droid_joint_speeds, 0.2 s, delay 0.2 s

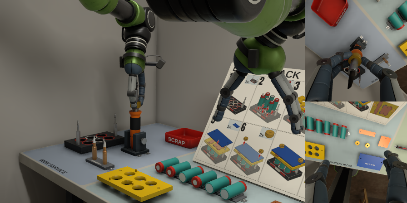R joints -21 17 79 40 -96 88, 519 22 1002, 4 2 -100, 44 -90 0, 126, tips 0 -75 146, 12 74 147, -12 74 147. L joints 32 38 37 9 -109 16, 544 491 949, 6 7 -100, -68 -73 -9, 19, tips 0 18 143, 12 -17 145, -12 -18 146. Torso joints 834. Base. Camera -47 -471 1178, 55 81 -20, 83 -56 1

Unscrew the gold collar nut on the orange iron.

[0.00, 0.00, 0.00, 0.00, 0.00, 0.00, 0.00, 0.000, 0.000, 0.000, 0.000, 0.000, 0.000, 0.000, 0.000, 0.000, 0.08, -0.39, 0.67, 0.60, 0.68, 1.75, 0.97, 0.000, 0.006, 0.008, 0.000, 0.005, 0.000, 0.000, 0.000, 0.000, 0.000, 0.000, 0.000, 0.00]
